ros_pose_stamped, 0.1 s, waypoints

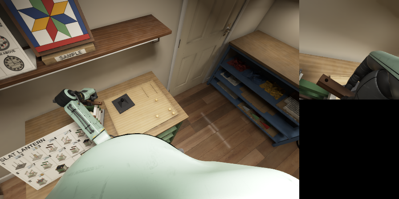R 656 203 217, -1 -1 -100, 90 -44 0, 4, tips 19 40 148, 22 71 150, 8 54 75, -13 51 68. Base. Camera 97 -23 936, 52 -18 -83, -33 -95 0
pose: {position: {x: 0.6557, y: 0.2034, z: 0.2174}, orientation: {x: 0.847, y: 0.531, z: -0.006, w: 0.003}}
gripper: {position: 0.0035}
thumb: {thumb_x: 0.0194, thumb_y: 0.0398, thumb_z: 0.1484}
index: {index_x: 0.0220, index_y: 0.0710, index_z: 0.1500}
middle: {middle_x: 0.0081, middle_y: 0.0539, middle_z: 0.0754}
ring: {ring_x: -0.0135, ring_y: 0.0513, ring_z: 0.0677}
base: {forward: 0.0000, left: 0.0000, turn_left: 0.000}

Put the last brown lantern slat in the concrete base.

pose: {position: {x: 0.6843, y: 0.2373, z: 0.2223}, orientation: {x: 0.823, y: 0.568, z: -0.001, w: 0.000}}
gripper: {position: 0.0000}
thumb: {thumb_x: 0.0214, thumb_y: 0.0556, thumb_z: 0.1429}
index: {index_x: 0.0243, index_y: 0.0554, index_z: 0.1444}
middle: {middle_x: 0.0081, middle_y: 0.0539, middle_z: 0.0752}
ring: {ring_x: -0.0134, ring_y: 0.0505, ring_z: 0.0682}
base: {forward: 0.0001, left: 0.0000, turn_left: -0.001}
